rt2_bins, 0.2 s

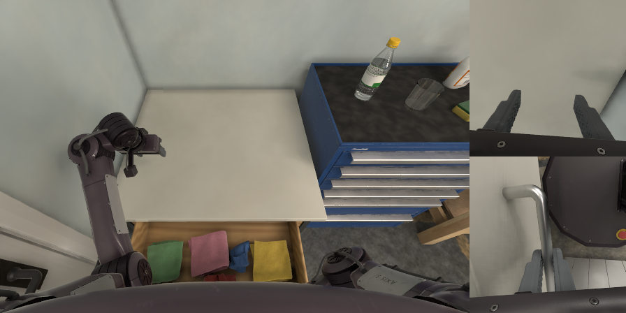R 91 65 706, 31 0 -95, -95 1 -31, 12. L 551 272 941, 37 0 -93, 0 100 0, 66. Base. Head 0 54. Camera 127 1 1519, 58 0 -81, 0 -100 0

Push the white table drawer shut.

0 128 128 128 129 128 127 236 128 128 128 128 128 128 103 128 128 128 128 128
